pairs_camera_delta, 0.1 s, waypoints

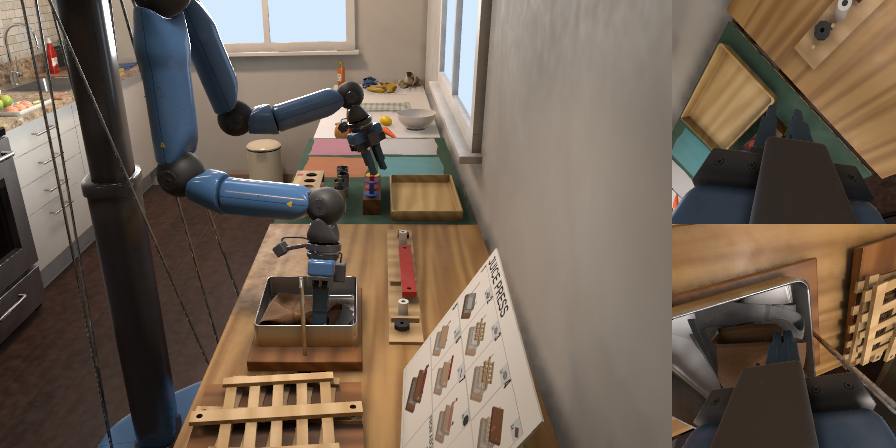R -32 187 1184, -5 99 11, -6 11 -99, 3. L 120 -162 1727, 36 86 36, -82 48 -31, 23. Base. Camera 709, -3 -92 -40

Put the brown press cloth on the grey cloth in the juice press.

R: position x=+0 y=+2 z=-3 rotation rx=-1.8 ry=-0.1 rz=+0.3 grip=+17 | L: position x=-1 y=+0 z=-1 rotation rx=+0.0 ry=-0.4 rz=-0.1 | base forward=+0 left=+0 turn_left=+0.0
